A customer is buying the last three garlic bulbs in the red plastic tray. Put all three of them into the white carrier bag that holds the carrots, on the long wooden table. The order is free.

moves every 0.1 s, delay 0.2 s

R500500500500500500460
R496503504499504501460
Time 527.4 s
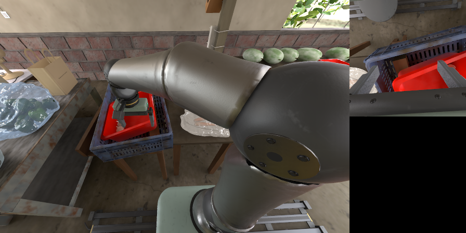C547 R458599332500600500400500495110e523521272

R489507511498510502460
R481512520496516502460
R476516526495522503500
R473518529495525504500
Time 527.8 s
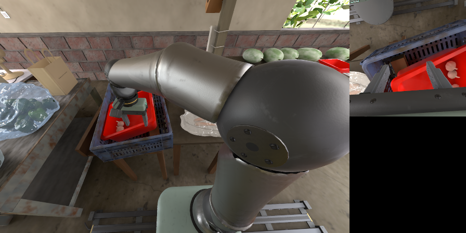C547 R453602337498600497400498510038e518522277

R472518529495525505500
R471518530495525505500
R471518531495525505500
R472518530495525505500
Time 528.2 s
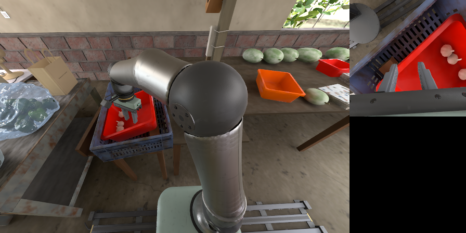C547 R439611351488599490414495551037e505528289

R472517530495525505500
R472517531495525505500
R471518531495525505500
R471518531495526505500
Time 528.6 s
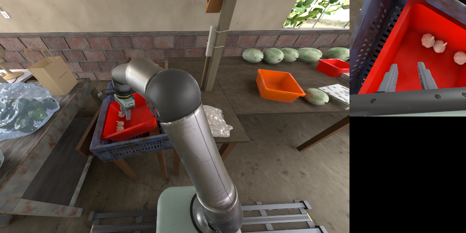C547 R427619365477597489440495580037e494537301

R472517531495525504500
R476514526496521504500
R482511520497516503500
R490505511499510502500
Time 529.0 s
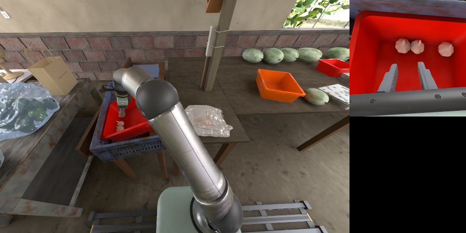C547 R415626377469595491471500596037e485547310

R496502504
hold
hold
R499501500
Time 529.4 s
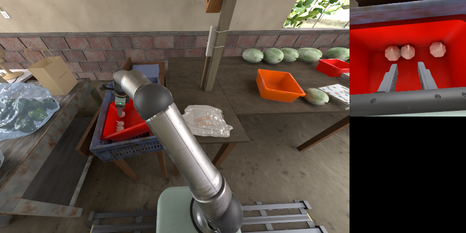C547 R414627379467594492477500597037e484550312

R497509499
R494519498
R490528497
R489533497
R491528498
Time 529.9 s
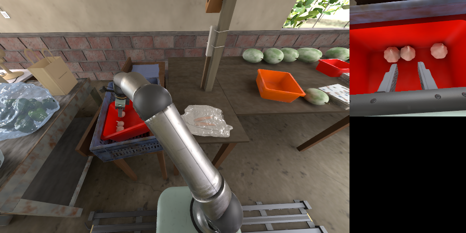C547 R411634378467594492477500597037e481552313

R494520498
R495515498
R495514498
R495512499
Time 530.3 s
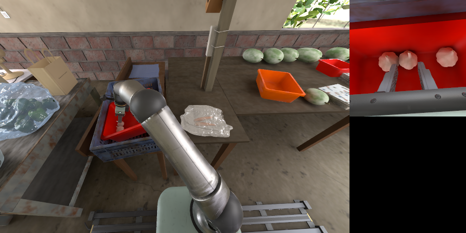C547 R408645377467594492477500597037e478557315

R496511499500500500540
R498507500500500500540
R499502500500500500537
hold
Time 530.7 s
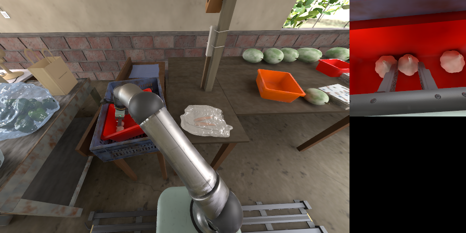C547 R406649377467594492477500597077e477559315

R499503499500500500500
hold
hold
R500503499500500500473
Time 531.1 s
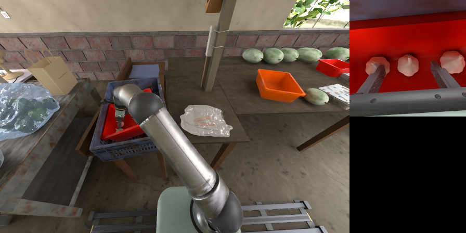C547 R406649377467594492477500597085e477559316

hold
hold
R500499500
hold
hold
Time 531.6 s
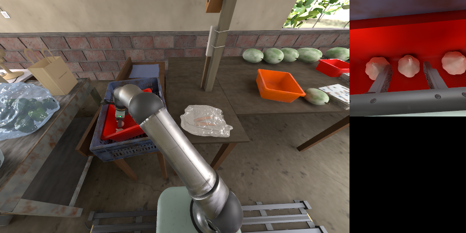C547 R406649377467594492477501597058e477559316

R498504500
R497508500
R496511500
R496511500501501500500
R496510500
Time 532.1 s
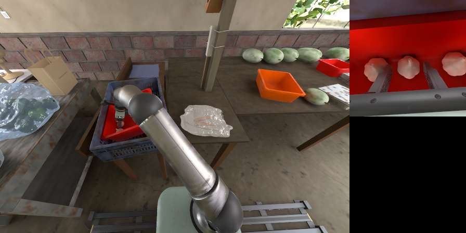C547 R405652377467594492477500597058e476561316

R497509500
hold
hold
R500500500500500500460
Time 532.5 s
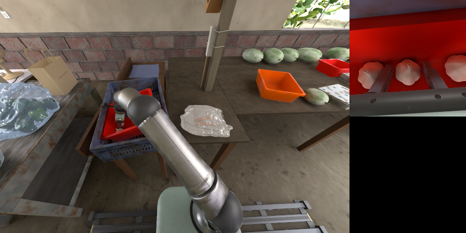C547 R404656377467594493478500597058e474563317

R500501500500500500460
R500500500500500500460
R500500500499500500490
R500500500500500500490
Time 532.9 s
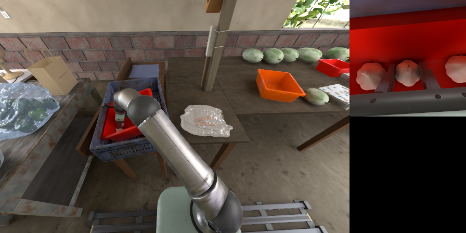C547 R404656377467594493478500597042e474563317

R500500500500500500490
hold
hold
hold
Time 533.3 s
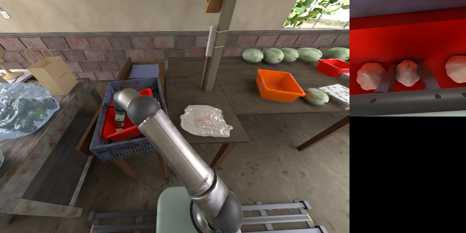C547 R403656377467594492478500597042e474563317

hold
R504488501
R509474502
R515461503
R519454504
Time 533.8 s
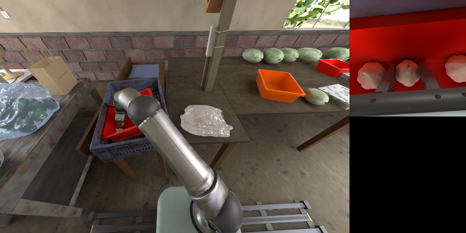C547 R405650377467594492478500597042e476560316

R524452505500501502500e519475489
R528455505499502504500
R533460505498504508500
R537463506498505511500
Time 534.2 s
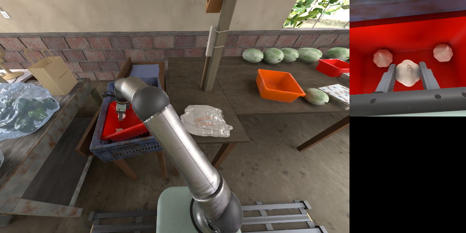C547 R416630379463593493479499598042e485548312

R539465506498506513500
R539466506498506513500
R540467506499505512500
R541469506499505511500
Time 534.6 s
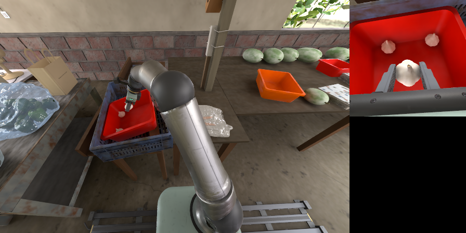C547 R431616382448585494487499599042e502537308

R545477507498505510500
R549485506498504509500
R550496506499503506500
R551505505500502504500
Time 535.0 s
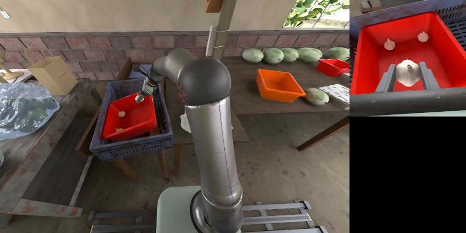C547 R453603385433574497496500600042e515531304

R551510505500502504500
R552511505500502503500
R552511504500502503500
R552511504500501503500
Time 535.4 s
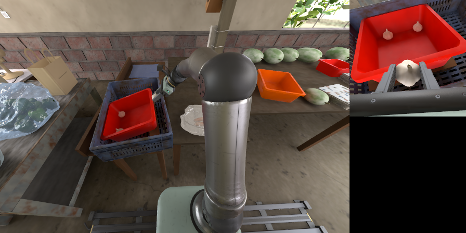C547 R473606387429570500499500600042e523529304

R552511505500501503500
R551511505500502502500e511505513
R551511505500502502500
R551511505500502503500
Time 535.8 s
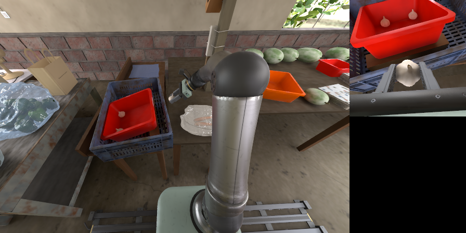C547 R499611390426567502502499600042e529531309

R552511505500502503500
R552511504500502503500
R551511505500502503500
R552511505500501503500
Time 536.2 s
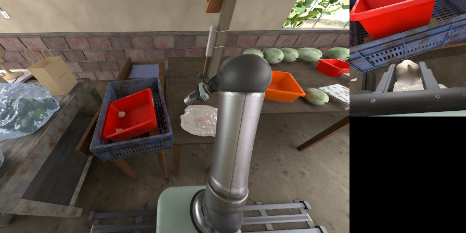C547 R522616392423563504505499600042e537535316

R552511505500501503500
R551511505500502503500
R551511505500502503500
R552511504501502503500
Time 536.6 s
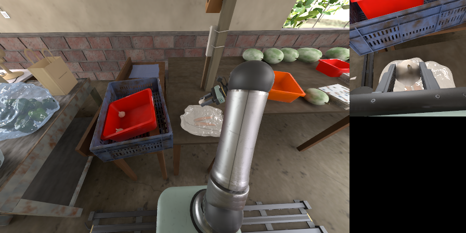C547 R545621394420559506507500600042e549543324

R552511504501502503500
R552511505500502504500e530528515
R551511505500502504500e531531514
R550512505500502503500
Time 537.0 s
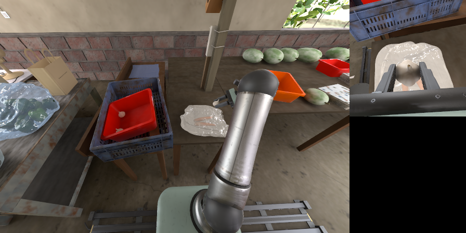C547 R566625396418556509510499600042e562554331

R550514504500502504500e541536504
R547520504501503505500e546539499
R539530503502502507500e546544496
R529538502501501509500e541551498
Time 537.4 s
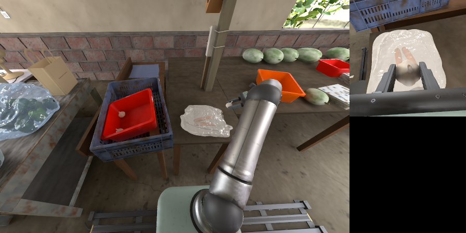C547 R589631398415551511513500599042e580570334

R519545501501501510500e534553498
R510546499502501510500e526551498
R505538499502500508500e517544499
R503527500501500506500
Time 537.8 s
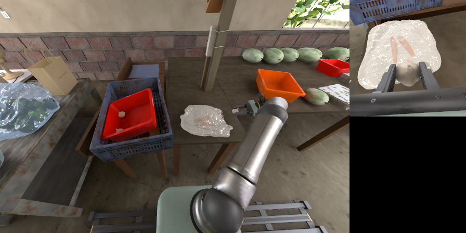C547 R600651399408536513514500599042e596593333

R502513500
hold
R499500500
hold
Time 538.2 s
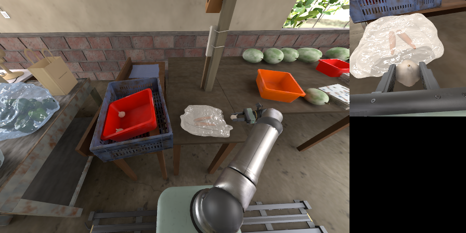C547 R602659399406531513514500599042e598603333

R498500501
R490503503
R481506506500499500500
R475507508500498500500
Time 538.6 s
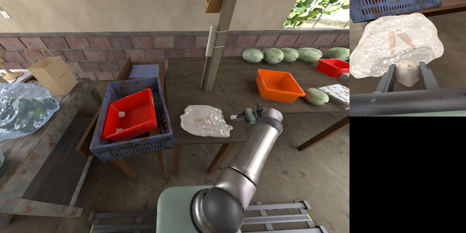C547 R599659399406531513514500599042e597602333

R474508507
R476509506
R478509504
R479508503
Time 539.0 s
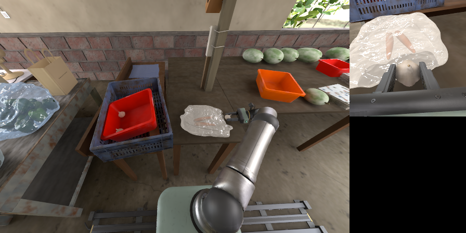C547 R590663402406531512512500599042e593598337

R479506504
R480504505500502500500
R481501506500503500500
R485498508500505500500
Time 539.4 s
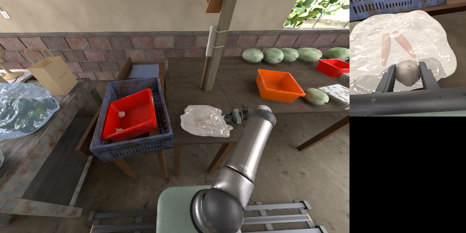C547 R580666404406531512513500599042e589595339

R487497510500507500500
R488497511500508500500
R488497511500508500500
R488498511500508500500
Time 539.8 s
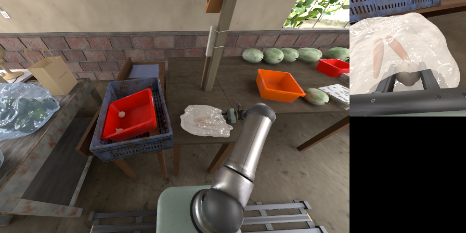C547 R573665407407531520522500598042e586589339

R488499511500508500500
R489500510500507500500
R491500509500506500511
R495500505
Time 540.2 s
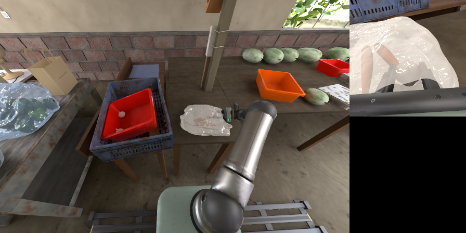C547 R568665412410531531533500594042e584584339

hold
hold
hold
hold
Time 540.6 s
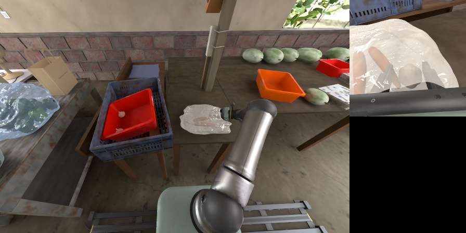C547 R566665414412531535537500593053e583583339

R501500499
R505499494500497500500
R511499489500492500500
R517500486500490500500
